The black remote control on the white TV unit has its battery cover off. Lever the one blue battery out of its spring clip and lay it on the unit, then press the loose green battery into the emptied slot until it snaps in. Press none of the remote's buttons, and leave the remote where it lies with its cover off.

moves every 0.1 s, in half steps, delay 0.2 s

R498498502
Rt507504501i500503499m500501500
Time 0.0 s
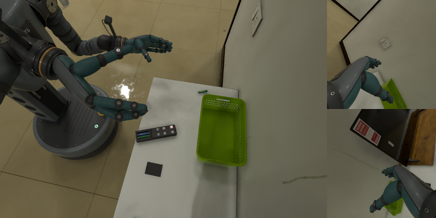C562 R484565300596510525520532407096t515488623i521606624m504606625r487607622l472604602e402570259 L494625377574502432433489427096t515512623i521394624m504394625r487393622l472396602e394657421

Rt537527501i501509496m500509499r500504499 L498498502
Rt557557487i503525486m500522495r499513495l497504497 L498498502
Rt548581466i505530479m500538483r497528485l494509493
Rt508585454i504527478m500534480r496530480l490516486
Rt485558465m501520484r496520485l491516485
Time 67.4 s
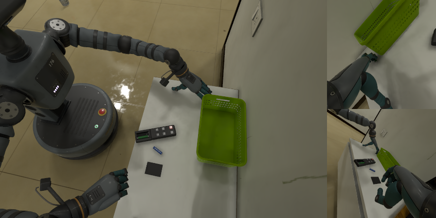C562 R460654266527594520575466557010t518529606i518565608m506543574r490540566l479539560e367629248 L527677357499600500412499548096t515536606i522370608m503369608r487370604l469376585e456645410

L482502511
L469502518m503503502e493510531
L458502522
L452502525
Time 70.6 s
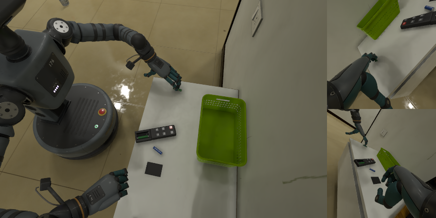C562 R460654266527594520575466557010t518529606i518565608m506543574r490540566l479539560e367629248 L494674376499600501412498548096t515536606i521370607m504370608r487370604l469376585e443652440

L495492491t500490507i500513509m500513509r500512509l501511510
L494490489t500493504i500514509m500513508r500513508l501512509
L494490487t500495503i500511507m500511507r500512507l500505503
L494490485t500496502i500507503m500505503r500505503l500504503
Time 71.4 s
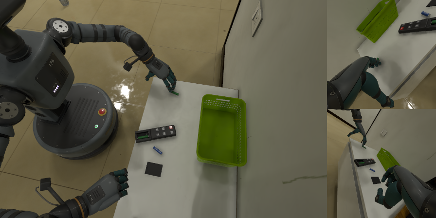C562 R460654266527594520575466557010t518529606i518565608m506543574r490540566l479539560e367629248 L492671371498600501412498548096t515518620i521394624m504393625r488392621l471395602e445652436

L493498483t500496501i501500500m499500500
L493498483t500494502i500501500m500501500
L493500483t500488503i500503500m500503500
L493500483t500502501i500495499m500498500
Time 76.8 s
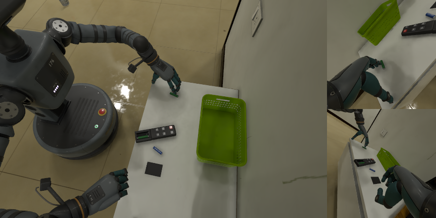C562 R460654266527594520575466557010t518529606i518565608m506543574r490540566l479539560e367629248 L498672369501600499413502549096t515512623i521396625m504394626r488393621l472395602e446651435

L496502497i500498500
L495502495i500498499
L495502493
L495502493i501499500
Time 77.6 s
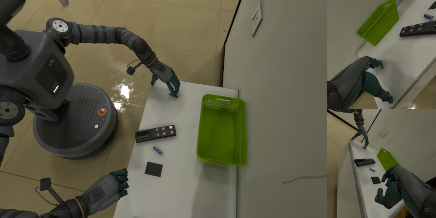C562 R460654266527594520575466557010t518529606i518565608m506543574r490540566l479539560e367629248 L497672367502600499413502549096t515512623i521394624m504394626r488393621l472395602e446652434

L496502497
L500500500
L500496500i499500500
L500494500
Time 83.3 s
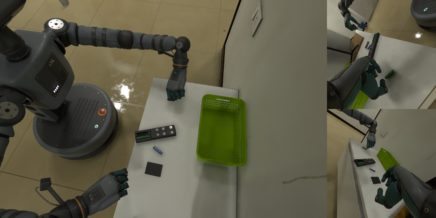C562 R460654266527594520575466557010t518529606i518565608m506543574r490540566l479539560e367629248 L513672356526595484552500585009t517470606i518435607m506457574r490460566l479461559e458637409

L498518500i500501500
L498514500l500500499
L498510500
L498506502
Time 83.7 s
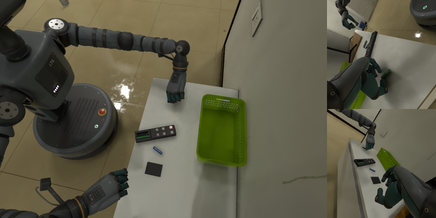C562 R460654266527594520575466557010t518529606i518565608m506543574r490540566l479539560e367629248 L513676355526595484552500585010t518471606i518435608m506457575r490460567l479461560e458639408

L498504502
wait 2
Lt500495500i501505500
hold
Li500505500
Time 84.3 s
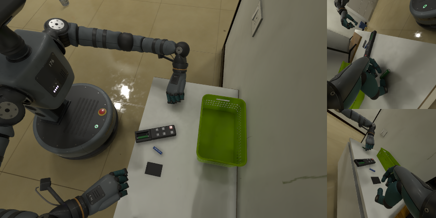C562 R460654266527594520575466557010t518529606i518565608m506543574r490540566l479539560e367629248 L513677355526595484552500585010t517471606i518436608m506457575r490460567l479461559e458639408

Lt500498500i500505500
hold
Lt500498500i500504500
Lt500501500i500501500r500500499
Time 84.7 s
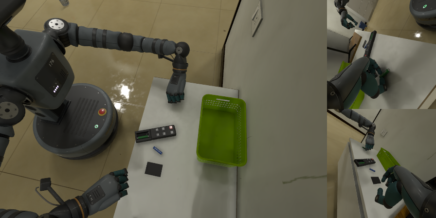C562 R460654266527594520575466557010t518529606i518565608m506543574r490540566l479539560e367629248 L512677355526595484552500585001t517466606i518443607m506457575r490460567l479461559e458639408

Lt500499499i500502499m500500498r500500498l500500499
Lt501496497i501504497m500500497r500500497l501500497
Lt501495497m500500497r500500497
Lt501494498i501506498m500500497r500500497l501499497
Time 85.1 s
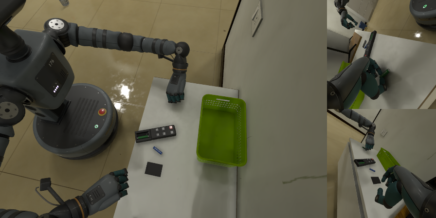C562 R460654266527594520575466557010t518529606i518565608m506543574r490540566l479539560e367629248 L512677355526595484552500585001t517466606i519444607m506457574r490460566l479461559e458639408

Lt500497499i501504499m500500497r500500497
Lt500498500i500502500m500500497r500500497l500500498
Lt500497499i500503499m500500497r500500497l500500498
Lm500500497r500499498
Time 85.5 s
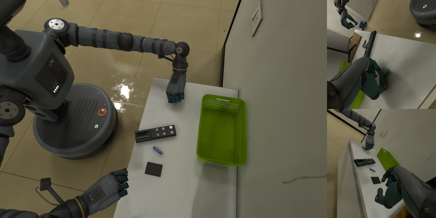C562 R460654266527594520575466557010t518529606i518565608m506543574r490540566l479539560e367629248 L512677355526595484552500585000t518465606i519444607m507456569r490460561l479460555e458639408

L500498502t500495498i501504498m500500497r500499498l500499498
L500496502i501505498m500500497r500499498
L498486500i501504498m500499498l500499498
L498474500t500498499i500502499r499499499l500499499
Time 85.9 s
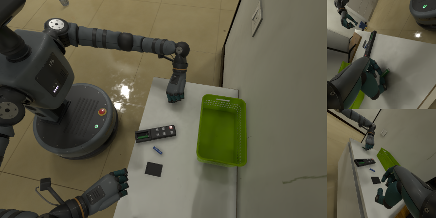C562 R460654266527594520575466557010t518529606i518565608m506543574r490540566l479539560e367629248 L513677355526595484552500585000t518465606i519444608m507456566r490459559l479460553e458639408

L498462500m500500501l500500501
L494454497m500500502r500499501
L484458485498494498500
L471470467499484494500t500497499i500503499r500500501l501500501e494518529
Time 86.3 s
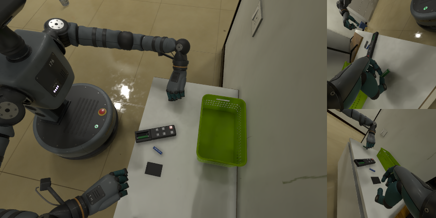C562 R460654266527594520575466557010t518529606i518565608m506543574r490540566l479539560e367629248 L512671355526595484552500585000t518465606i519444608m507456565r490458557l478459552e458636408

L457484449498476490500
L447494437498470488500
L440500430496466487500
L438500426496466487500
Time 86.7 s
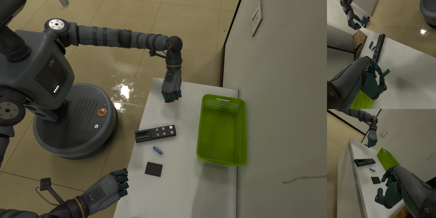C562 R460654266527594520575466557010t518529606i518565608m506543574r490540566l479539560e367629248 L506666347534593488540497592000t517465606i519444608m507456566r490458559l479459553e456642414

L438498426496468487500
L438498426494468487500i501504498m500500501
L440500428494466487500
L440500428496466487500
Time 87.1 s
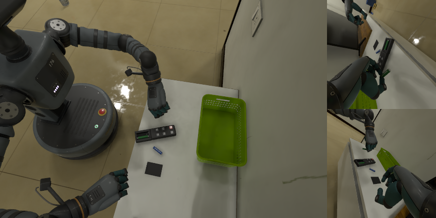C562 R460654266527594520575466557010t518529606i518565608m506543574r490540566l479539560e367629248 L493665331546589496515497599000t517465606i519444608m507456566r490458559l479459553e455647411

L447504435498470490500t501496498i501504497m500500499
L459508449497476491500t501495498i501505497m500500498r500499499l500500499
L473512467497484493500t500496498m500500498r500499498
L486512486499492496500t500497499i500503499r500500499
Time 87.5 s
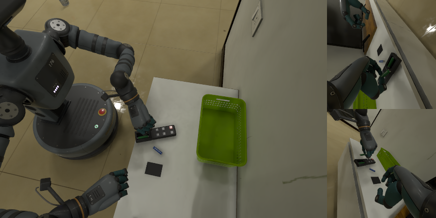C562 R460654266527594520575466557010t518529606i518565608m506543574r490540566l479539560e367629248 L481666316554584505491499600000t518465606i519445608m507456566r490458559l479459553e454649397

L494508497m500500501
Li500503498r500500501l500500501
L500500500m500500502r500500501
hold
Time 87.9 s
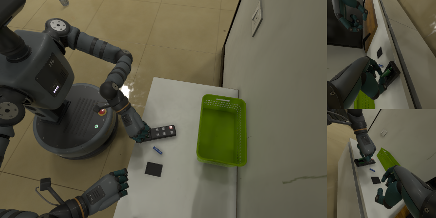C562 R460654266527594520575466557010t518529606i518565608m506543574r490540566l479539560e367629248 L479668313555583508486500599000t518465606i519445608m507456565r490458558l478459552e453651394

hold
L500502502
L502504502
L504510503500498500500
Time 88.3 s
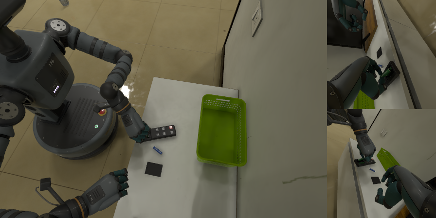C562 R460654266527594520575466557010t518529606i518565608m506543574r490540566l479539560e367629248 L479668312555583508486500599000t518465607i519444608m507456566r490458559l478459553e453651394

L504512503
L502512502500498500500
L500510502
L498510502
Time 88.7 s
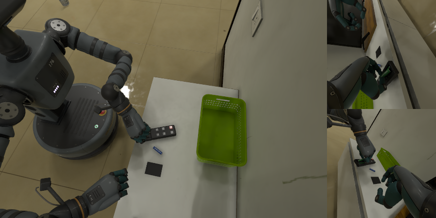C562 R460654266527594520575466557010t518529606i518565608m506543574r490540566l479539560e367629248 L479671313555583508485500599000t518465607i519444608m507456566r490458559l478459553e452652395

L498508502
L500504500
L500502500
L500502502
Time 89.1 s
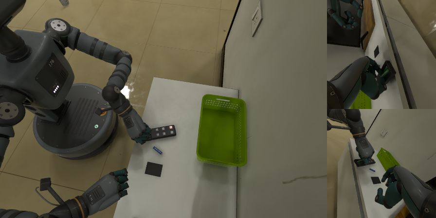C562 R460654266527594520575466557010t518529606i518565608m506543574r490540566l479539560e367629248 L479673313555583509484500599000t518465606i519444608m507456566r490458559l478459553e452653395

L500502502i501504498
Lt501496499i501505498m500500499
Lt501496498i501505497m500500498r500500499l501500499
Lt501496499i501504498l500500499
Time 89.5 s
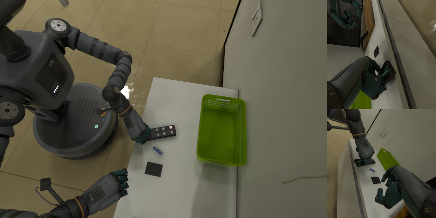C562 R460654266527594520575466557010t518529606i518565608m506543574r490540566l479539560e367629248 L479673313555583509485500599000t517465606i519444608m507456566r490458559l478459553e452653395

Lt500499499i500501499m500500501
Lt500501500i500499500r500500501l500500501
Lt500502500i500498500r500500501
Lt500503501i500498500
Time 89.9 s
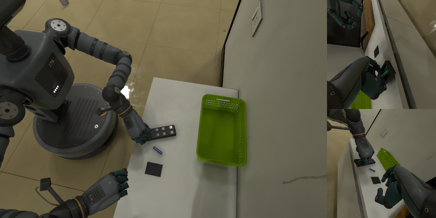C562 R460654266527594520575466557010t518529606i518565608m506543574r490540566l479539560e367629248 L479673313555583509485500599000t517465606i519444608m507456565r490458558l478459552e452653395

Lt500503501i499497500
Lt500504501i499496500
hold
Lt501503501
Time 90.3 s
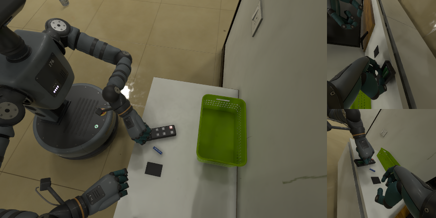C562 R460654266527594520575466557010t518529606i518565608m506543574r490540566l479539560e367629248 L479673313555583509485500599003t517467606i519442608m507456566r490458559l478459553e452653395

Lt501503501
hold
Li500500501
Lt501500501i500498500m499501508r500502507l501502506
Lt501499500i500500499
L500498502t501497499i500502498m500500503r500500503l501501502
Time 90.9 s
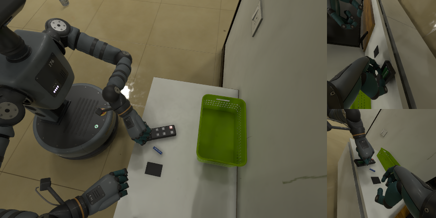C562 R460654266527594520575466557010t518529606i518565608m506543574r490540566l479539560e367629248 L479673313555583509485500599008t517471606i518440608m507456567r490458559l478459554e452653395

L500492500i500503499m500500497r500500497l500500497
L498484500498500502500r500500497l501500497
L496476501495500505500t500500501i500497501m500500502r500500502l500500502
L493474503490502511500m500500502
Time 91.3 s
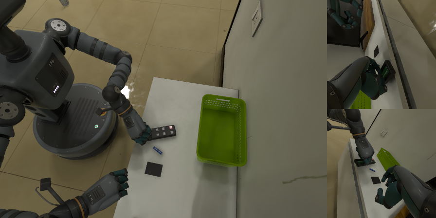C562 R460654266527594520575466557010t518529606i518565608m506543574r490540566l479539560e367629248 L479672313555583509484500599004t518468605i518441606m506457571r490460563l479461556e452652395

L493476505485504516500m500500502r500500502
L491478505481504521500m500500502r500500501l500500501
L490478502480504523500r500500501
L490480502480504523500
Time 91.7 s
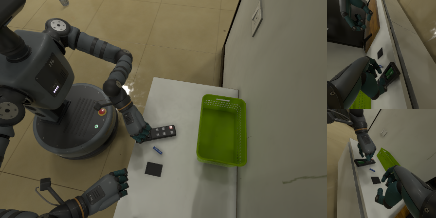C562 R460654266527594520575466557010t518529606i518565608m506543574r490540566l479539560e367629248 L478667313546589500486507599005t518468606i518438607m506457572r490460565l479461559e452653398

L491484505481504521500
L493488503488502514500m500499500
L496492501493500509500
L496496501
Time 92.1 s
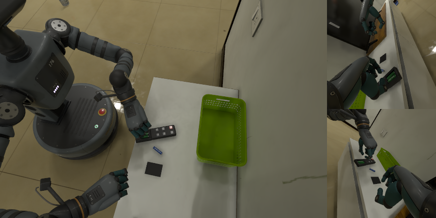C562 R460654266527594520575466557010t518529606i518565608m506543574r490540566l479539560e367629248 L475663313531594486487519597005t518468606i518438607m506457574r490460566l479461559e452654401

L500498502498500502500
L500498502
hold
Li499500501
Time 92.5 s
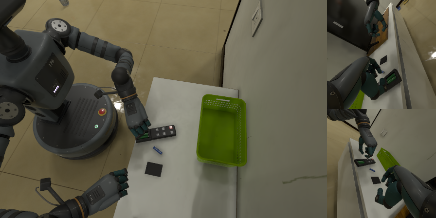C562 R460654266527594520575466557010t518529606i518565608m506543574r490540566l479539560e367629248 L475663313528595483486521597006t518468606i518438607m506456574r490460566l479461559e452655401

Lt512494502i498490506m500501504r500500501
Lt534479500i497465511m499491530r499500517l501502505
Lt544462489i502440501m497449551r496473548l497493529
Lt533450475i508439486m498404530r491422545l488458544
